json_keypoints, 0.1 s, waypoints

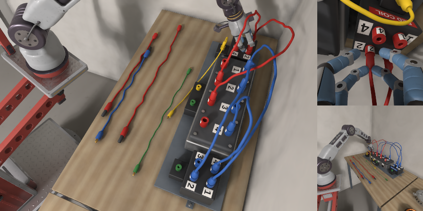R 831 -625 138, 32 -42 -85, 80 60 0, 33, tips 18 -24 146, 18 24 147, -18 10 145, -18 -10 145. Base. Camera 30 -827 852, 41 34 -85, 64 -77 1
{"arm": {"points": [792.8, -574.5, 239.9, 810.2, -640.5, 137.7, 852.2, -608.7, 137.9], "thumb": [18.4, -24.4, 146.4], "index": [18.4, 24.3, 146.7], "middle": [-18.4, 9.8, 144.9], "ring": [-18.4, -9.8, 144.9]}, "base": [0.0, 0.0, 0.000]}

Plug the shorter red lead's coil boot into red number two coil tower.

{"arm": {"points": [791.9, -573.8, 241.3, 810.3, -640.4, 139.7, 852.2, -608.8, 140.1], "thumb": [18.4, -24.5, 146.4], "index": [18.4, 24.4, 146.7], "middle": [-18.4, -9.6, 135.7], "ring": [-18.4, 9.6, 135.8]}, "base": [-0.5, -0.2, 0.000]}
